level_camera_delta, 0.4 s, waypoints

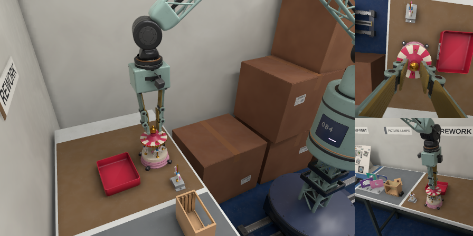R -91 501 726, 0 100 0, -92 0 -39, 31. Camera 668, 0 54 84, 100 0 0

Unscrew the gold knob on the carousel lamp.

R500500500500575500500
